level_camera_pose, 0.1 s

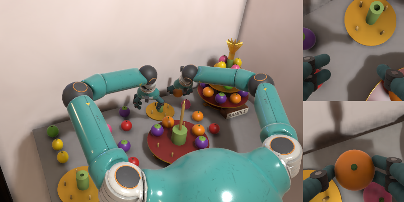R 181 894 1239, -9 83 56, 99 0 16, 45, tips 0 -31 145, 12 31 147, -12 31 146. L 35 843 1055, 6 92 38, 99 -1 -15, 62, tips 0 40 146, 12 -39 147, -12 -39 147. Base. Camera 967, 3 61 79, 100 -6 0
R545724560491583556599500516045t500500500i500500500m500500500 L509711514506592538599499485062t500500500i500500500m500500500 B500500500

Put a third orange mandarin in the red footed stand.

R539718549491583555599500516030t500512497i500489498m500491498 L498714521507592539599499484062
